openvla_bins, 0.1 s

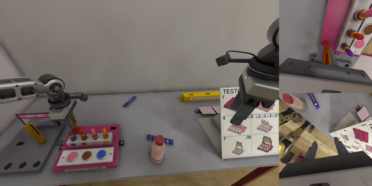R 275 56 327, 0 80 60, 52 -51 68, 56. L -299 138 515, 0 80 60, 7 60 -80, 14. Base. Camera 494, 0 -80 -60

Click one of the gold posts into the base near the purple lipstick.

128 128 128 128 128 128 129 128 128 128 128 128 128 0 128 128 128
